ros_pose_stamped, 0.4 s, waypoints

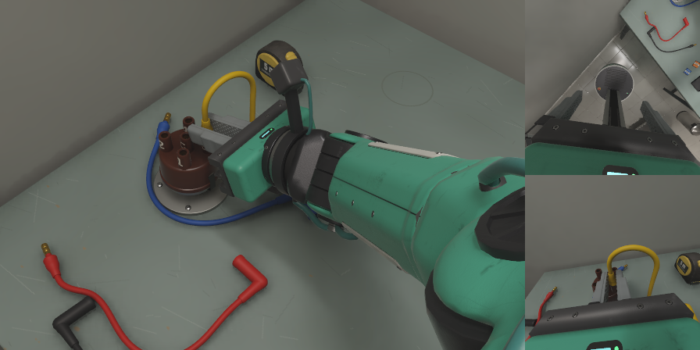R 779 -211 955, 53 77 -35, 83 -56 0, 14. L 338 86 1323, 0 0 -100, 0 -100 0, 110. Camera 323 -331 1458, 62 8 -78, 13 -99 1
right_pose: {position: {x: 0.7795, y: -0.2107, z: 0.9548}, orientation: {x: -0.725, y: -0.385, z: -0.505, w: 0.265}}
right_gripper: {position: 0.0143}
left_pose: {position: {x: 0.3384, y: 0.0855, z: 1.3230}, orientation: {x: -1.000, y: 0.000, z: 0.002, w: 0.001}}
left_gripper: {position: 0.1100}

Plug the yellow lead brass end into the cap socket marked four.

right_pose: {position: {x: 0.7792, y: -0.2122, z: 0.9676}, orientation: {x: -0.723, y: -0.384, z: -0.509, w: 0.265}}
right_gripper: {position: 0.0000}
left_pose: {position: {x: 0.3360, y: 0.0855, z: 1.3236}, orientation: {x: -1.000, y: 0.000, z: 0.000, w: 0.000}}
